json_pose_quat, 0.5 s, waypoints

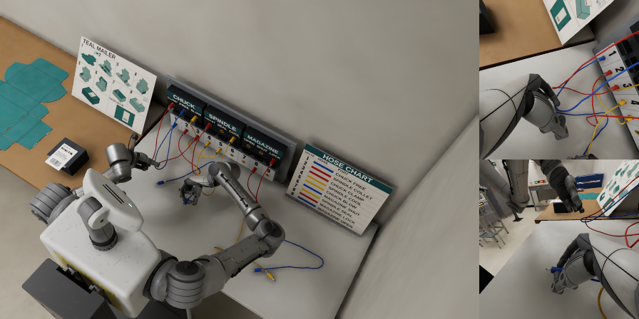R 471 42 58, -64 -1 -77, 6 100 -6, 1, tips 18 38 121, 19 62 123, 7 48 68, -11 46 60. L 514 220 130, 47 -69 -55, -19 -68 71, 12, tips 16 -31 122, 18 -71 123, 7 -47 80, -11 -44 71. Base. Camera -201 -482 1715, 49 23 -84, 53 -84 8
{"right": {"position": [0.471, 0.042, 0.058], "rotation": [0.340, -0.037, -0.940, 0.018], "gripper": 0.001, "thumb": [0.018, 0.038, 0.121], "index": [0.019, 0.062, 0.123], "middle": [0.007, 0.048, 0.068], "ring": [-0.011, 0.046, 0.060]}, "left": {"position": [0.514, 0.220, 0.130], "rotation": [0.397, 0.879, 0.014, 0.264], "gripper": 0.012, "thumb": [0.016, -0.031, 0.122], "index": [0.018, -0.071, 0.123], "middle": [0.007, -0.047, 0.080], "ring": [-0.011, -0.044, 0.071]}, "base": [0.000, 0.000, 0.000]}

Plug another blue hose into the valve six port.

{"right": {"position": [0.481, 0.019, 0.103], "rotation": [0.356, -0.308, -0.882, 0.010], "gripper": 0.000, "thumb": [0.019, 0.051, 0.117], "index": [0.021, 0.050, 0.116], "middle": [0.007, 0.048, 0.067]}, "left": {"rotation": [0.396, 0.879, 0.014, 0.264], "index": [0.018, -0.071, 0.124]}}
